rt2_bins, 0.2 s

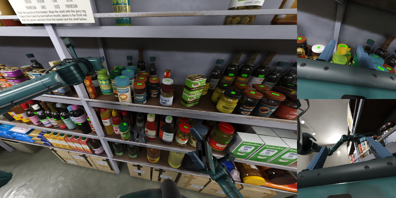R 364 -115 1083, 13 65 75, 98 -18 -1, 100. L 585 367 1320, 97 23 0, 23 -97 1, 56. Base. Head 10 35. Camera 116 16 1440, 81 14 -57, 17 -98 0

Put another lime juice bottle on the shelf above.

0 128 128 128 128 128 128 23 136 132 122 128 128 128 126 128 128 128 128 128
